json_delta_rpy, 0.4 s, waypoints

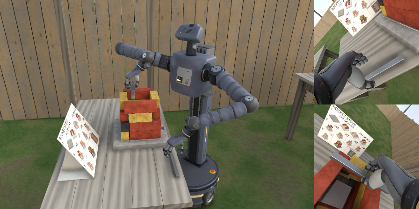R 458 -152 348, 0 0 -100, 77 -64 0, 14, tips 16 31 124, 21 60 125, 4 60 125, -13 60 121, -28 55 109. L 516 252 79, 1 0 -100, -77 64 -1, 69, tips 15 -5 124, 21 -89 126, 4 -89 125, -12 -89 121, -27 -91 108. Base. Camera 1464 1002 951, -66 -62 -43, -68 73 0

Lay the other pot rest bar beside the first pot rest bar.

{"right": {"position": {"x": 0.4, "y": -1.0, "z": -15.0}, "rotation": {"roll": 0.5, "pitch": 0.1, "yaw": 1.5}, "grip": 0.00, "thumb": {"thumb_x": 1.9, "thumb_y": 25.4, "thumb_z": -9.9}, "index": {"index_x": -1.1, "index_y": -16.0, "index_z": -6.1}, "middle": {"middle_x": -0.1, "middle_y": -9.5, "middle_z": -4.0}, "ring": {"ring_x": 0.3, "ring_y": -1.1, "ring_z": -0.4}, "little": {"little_x": -0.1, "little_y": -0.1, "little_z": 0.0}}, "left": {"position": {"x": 0.0, "y": 0.1, "z": -4.0}, "grip": 0.60, "thumb": {"thumb_x": 0.0, "thumb_y": -6.0, "thumb_z": 0.0}, "index": {"index_x": 0.0, "index_y": 4.0, "index_z": 0.0}, "middle": {"middle_x": 0.0, "middle_y": 5.0, "middle_z": 0.0}, "ring": {"ring_x": 0.0, "ring_y": 5.0, "ring_z": 0.0}, "little": {"little_x": 0.0, "little_y": 6.0, "little_z": 1.0}}, "base": {"forward": 0.1, "left": 0.0, "turn_left": 0.0}}
